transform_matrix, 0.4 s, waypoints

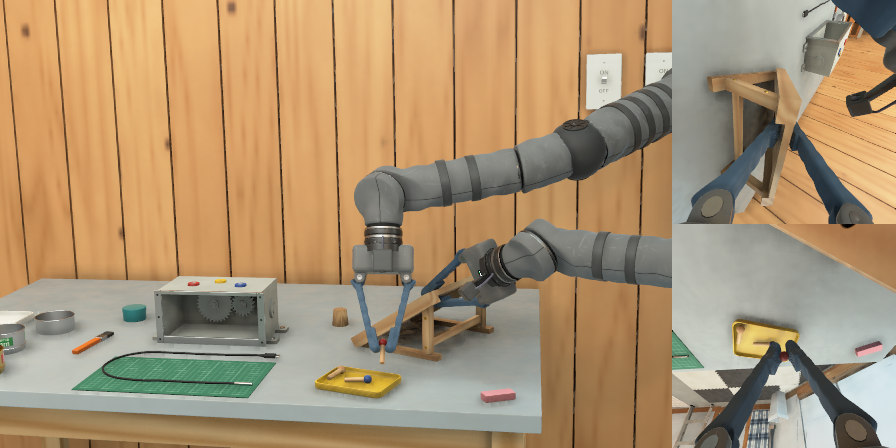R 743 -228 60, 17 29 -94, -89 46 -2, 7. L 592 -331 99, 32 -83 -45, 24 -39 89, 2. Camera 1393 1116 535, -39 -90 -18, -92 40 -3
right matrix: -0.433 -0.885 0.171 0.743 -0.836 0.465 0.293 -0.228 -0.339 -0.017 -0.941 0.060; gripper: 0.007
left matrix: 0.917 0.240 0.318 0.592 0.391 -0.388 -0.835 -0.331 -0.077 0.890 -0.450 0.099; gripper: 0.002

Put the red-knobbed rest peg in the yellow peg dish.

right matrix: -0.475 -0.860 0.187 0.746 -0.801 0.511 0.311 -0.217 -0.363 -0.002 -0.932 0.032; gripper: 0.000
left matrix: 0.916 0.247 0.315 0.592 0.392 -0.400 -0.828 -0.330 -0.079 0.883 -0.463 0.090; gripper: 0.000
